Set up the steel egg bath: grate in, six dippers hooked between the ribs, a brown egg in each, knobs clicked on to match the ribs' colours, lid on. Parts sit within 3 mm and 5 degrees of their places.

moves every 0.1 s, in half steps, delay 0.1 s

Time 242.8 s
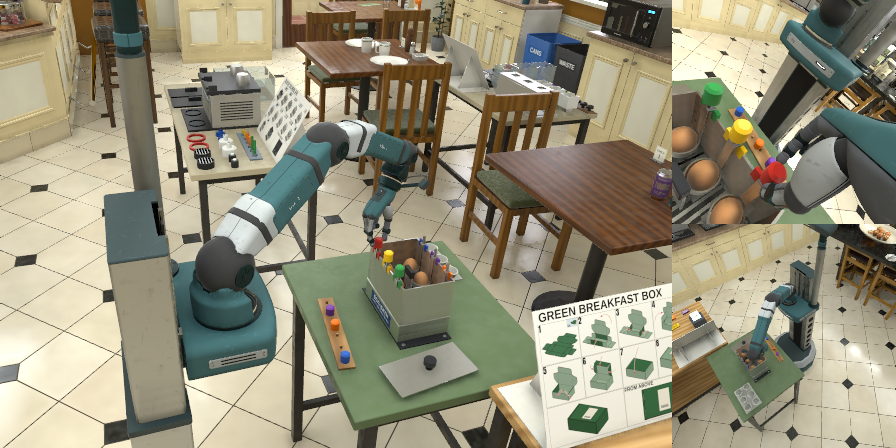C530 R536707584510599488423500437018t516523624i516570626m507544565e498625546

R500496500t500501500m499500506
R500478500t500501500m500500502
R500456500m500500502
R494434498500506492500m500500502
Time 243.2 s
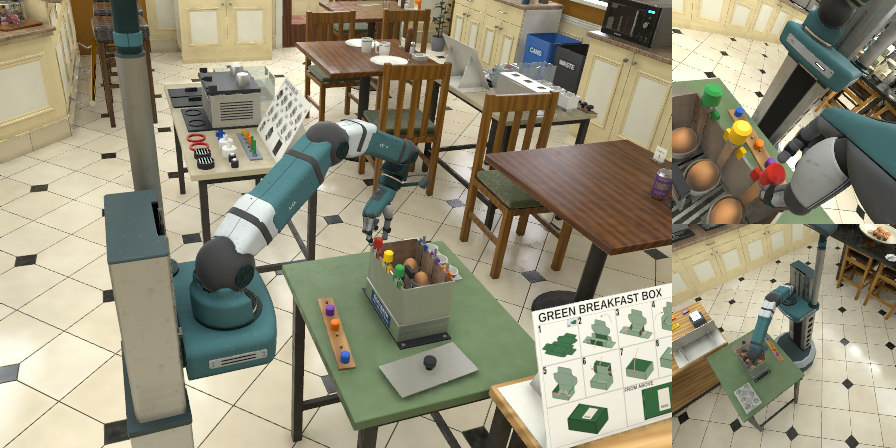C530 R536707584510599488423500437019t515523624i515571626m506544572e498624546

R488426494500516482500
R480452490499530470500
R476488489501540462500
R474516489503546460500
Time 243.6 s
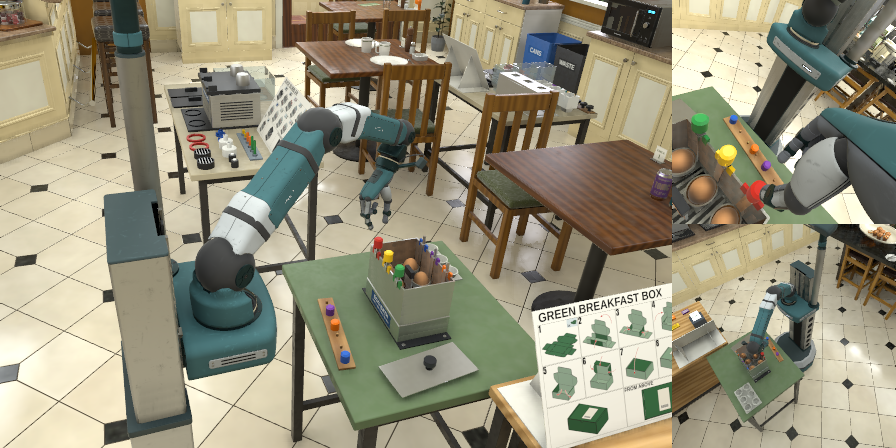C530 R534693583521597486416510446019t515523624i515571626m506543574e493614541

R474528489505550460500
R476532489507552464500
R478532489511552466500
R478534487513554468500
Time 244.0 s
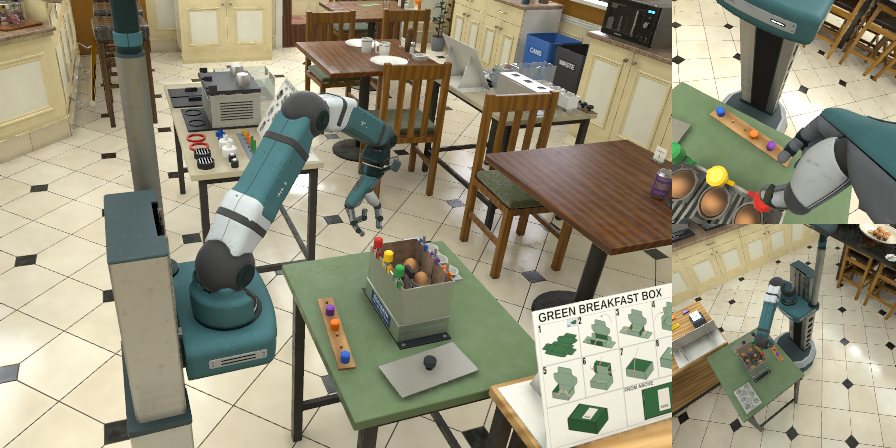C530 R529698581541589478409536478019t515523624i515571626m506543574e486605536

R478532487513556472500
R480532486515556474500
R482532488517556476500
R482530486519556478500
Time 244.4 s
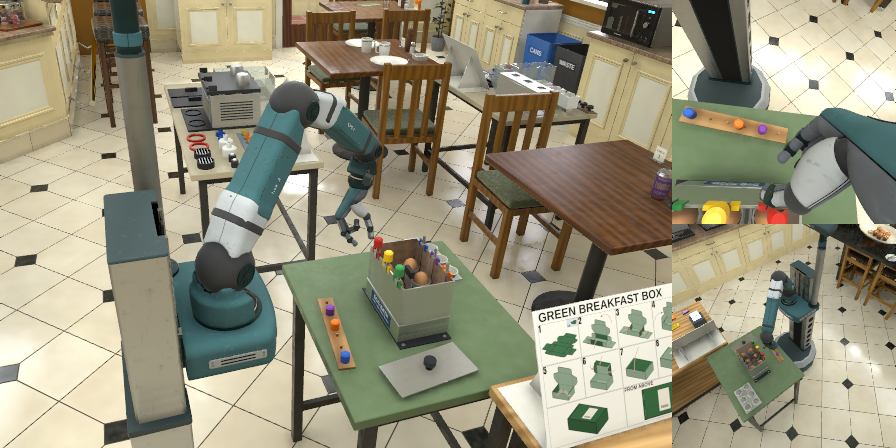C530 R524705578549581468419556518019t515523624i515571626m506543574e481599531

R480530486522556481500
R480530488522558483500
R480528490524558485500
R482528488526558489500
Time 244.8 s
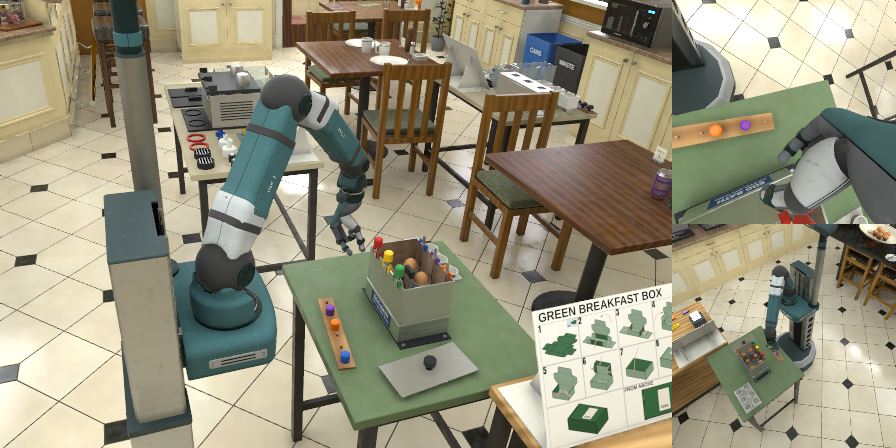C530 R520711576545580460443560556019t515523624i515571626m506543574e478595527

R480528488528556491500
R480528488528556493500
R480528488530556495500
R480528486532556497500
